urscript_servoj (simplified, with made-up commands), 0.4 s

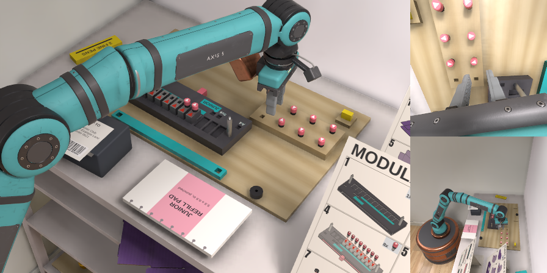R joints 21 25 71 0 84 -115, 855 -299 913, -1 0 -100, -100 -8 1, 30. Camera -62 -721 1820, 59 39 -71, 55 -84 -1
servoj([0.3602, 0.4425, 1.2385, -0.0004, 1.4608, -2.0092])
rq_move(186)

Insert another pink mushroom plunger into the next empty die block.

servoj([0.3760, 0.4649, 1.2392, -0.0040, 1.4285, -2.0403])
